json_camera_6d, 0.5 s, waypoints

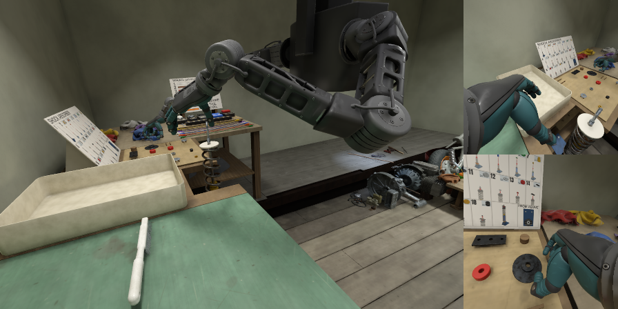R -436 -82 1222, 2 100 1, -99 2 16, 26, tips 16 19 107, 16 75 108, 6 43 75, -10 41 66. L -112 -88 637, 3 64 77, 100 -7 1, 91, tips 15 6 124, 21 -99 125, 4 -100 125, -13 -99 121. Base. Camera 1182, -7 -94 -35
{"right": {"position": [-0.436, -0.082, 1.222], "rotation": [-0.160, 0.009, -0.987, -0.987, 0.015, 0.160], "gripper": 0.026, "thumb": [0.016, 0.019, 0.107], "index": [0.016, 0.075, 0.108], "middle": [0.006, 0.043, 0.075], "ring": [-0.010, 0.041, 0.066]}, "left": {"position": [-0.112, -0.088, 0.637], "rotation": [-0.060, -0.764, 0.642, 0.998, -0.067, 0.014], "gripper": 0.091, "thumb": [0.015, 0.006, 0.124], "index": [0.021, -0.099, 0.125], "middle": [0.004, -0.100, 0.125], "ring": [-0.013, -0.099, 0.121]}, "base": [0.000, 0.000, 0.000]}

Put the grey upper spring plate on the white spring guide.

{"right": {"position": [-0.441, -0.039, 1.208], "rotation": [-0.159, 0.010, -0.987, -0.987, 0.015, 0.159], "gripper": 0.025, "thumb": [0.016, 0.018, 0.106], "index": [0.017, 0.075, 0.107], "middle": [0.007, 0.044, 0.075], "ring": [-0.010, 0.041, 0.067]}, "left": {"position": [-0.112, -0.088, 0.637], "rotation": [-0.060, -0.764, 0.643, 0.998, -0.067, 0.014], "gripper": 0.091, "thumb": [0.015, 0.006, 0.124], "index": [0.021, -0.100, 0.125], "middle": [0.004, -0.100, 0.125], "ring": [-0.013, -0.099, 0.122]}, "base": [0.000, 0.000, 0.000]}
